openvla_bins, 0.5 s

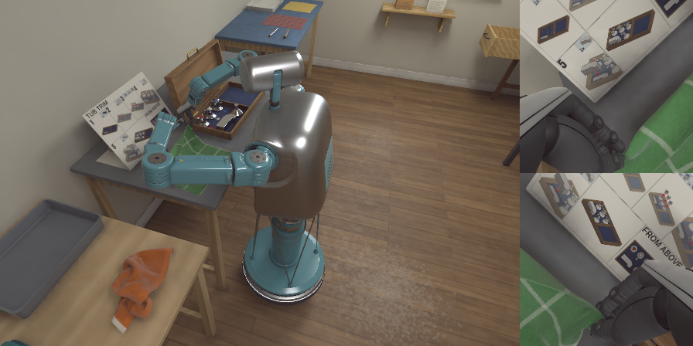R -338 -231 1525, 14 74 65, -94 -10 33, 0, tips 14 40 125, 24 49 125, 6 50 126. L -417 -64 1351, 14 75 65, 94 11 -33, 0, tips 14 -34 124, 24 -45 124, 6 -48 126. Base. Camera 1824, 1 -72 -69

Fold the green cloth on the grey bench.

72 146 171 132 122 135 0 128 128 128 128 128 128 128 128 128 72 146 170 131 120 135 0 128 128 128 128 128 128 128 128 128 128 128 128
